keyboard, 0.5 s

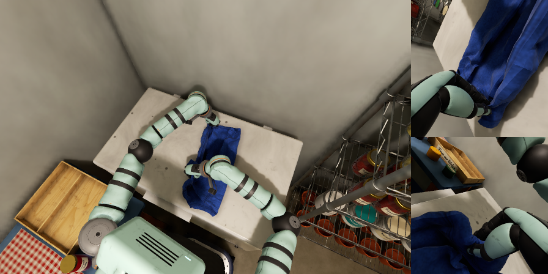R -132 870 287, -17 98 5, -94 -18 29, 0, tips 12 29 105, 17 41 105, 3 42 106. L -49 881 549, -22 92 34, -90 -32 30, 0, tips 12 -32 106, 17 -41 105, 6 -41 107. Base. Camera 966, -7 88 48, 100 8 0

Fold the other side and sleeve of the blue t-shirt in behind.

R> d25 f21 s8 i1 j3 x1 L> d18 f15 s7 i4 j7
